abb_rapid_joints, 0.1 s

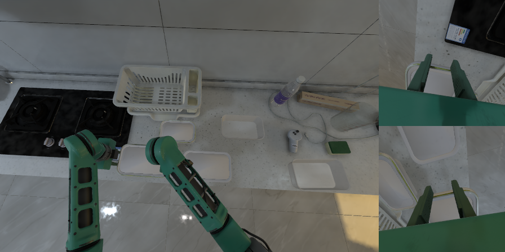R joints -43 -13 53 58 136 124 90, 348 83 944, 0 -2 -100, -100 1 0, 41. L joints 14 -51 79 67 140 116 37, 351 333 950, 1 3 -100, 100 -1 1, 42. Torso joints 600. Base. Camera 256 3 1637, 36 2 -93, 5 -100 0
T_ROB_R: MoveAbsJ [-43.0,-12.8,53.5,58.0,136.0,123.7,90.3], vmax, fine, tool0;
T_ROB_R: g_MoveTo 40.9;
T_ROB_L: MoveAbsJ [14.4,-51.5,79.1,67.4,139.9,115.6,36.7], vmax, fine, tool0;
T_ROB_L: g_MoveTo 41.5;
Set_torso [600.2];
Set_base [0.0,0.0,0.0];

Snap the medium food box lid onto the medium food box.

T_ROB_R: MoveAbsJ [-43.1,-12.5,53.4,58.3,137.2,123.3,90.8], vmax, fine, tool0;
T_ROB_R: g_MoveTo 41.5;
T_ROB_L: MoveAbsJ [14.3,-51.5,79.1,67.3,141.1,116.4,36.5], vmax, fine, tool0;
T_ROB_L: g_MoveTo 41.3;
Set_base [0.0,-0.5,0.0];
